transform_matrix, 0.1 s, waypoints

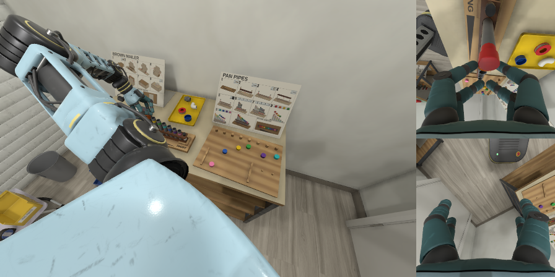R 365 -261 407, 0 0 -100, 0 100 0, 112, tips 19 -66 131, 19 66 131, -19 66 131, -19 -66 131. L 183 656 181, 28 -33 -90, 76 65 0, 26, tips 19 22 129, 19 -20 130, -19 -9 127, -19 9 126. Base. Head 52 53. Camera 97 61 659, 37 48 -80, 79 -61 0
right matrix: -1.000 -0.001 -0.002 0.365 -0.001 1.000 0.000 -0.261 0.002 0.000 -1.000 0.407; gripper: 0.112; thumb: 0.019 -0.066 0.131; index: 0.019 0.066 0.131; middle: -0.019 0.066 0.131; ring: -0.019 -0.066 0.131
left matrix: -0.589 0.760 0.275 0.183 0.687 0.650 -0.326 0.656 -0.426 -0.003 -0.905 0.181; gripper: 0.026; thumb: 0.019 0.022 0.129; index: 0.019 -0.020 0.130; middle: -0.019 -0.009 0.127; ring: -0.019 0.009 0.126
base: 0.000 0.000 0.000
head: 0.911 0.919

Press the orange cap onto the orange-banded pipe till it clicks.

right matrix: -1.000 -0.001 -0.001 0.365 -0.001 1.000 0.001 -0.262 0.001 0.001 -1.000 0.406
left matrix: -0.580 0.767 0.274 0.185 0.693 0.642 -0.329 0.653 -0.428 -0.001 -0.904 0.197; gripper: 0.041; thumb: 0.019 0.028 0.131; index: 0.019 -0.028 0.131; middle: -0.019 -0.025 0.131; ring: -0.019 0.025 0.130
base: 0.000 0.000 -0.001
head: 0.910 0.920
